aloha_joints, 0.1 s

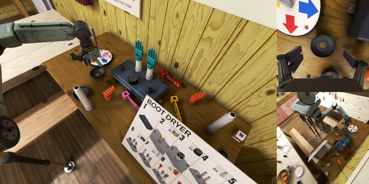R joints -65 108 95 100 -107 -82 -35, 724 129 62, 0 0 -100, 4 -100 0, 116. Torso joints 602. Base. Camera 406 -424 647, 47 32 -82, 59 -81 2
[-1.126, 1.880, 1.662, 1.738, -1.862, -1.437, -0.617, 0.97, 0.602, 0.000, 0.000, 0.000]

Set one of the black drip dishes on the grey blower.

[-1.126, 1.877, 1.667, 1.744, -1.858, -1.430, -0.634, 0.97, 0.601, 0.000, 0.000, 0.000]
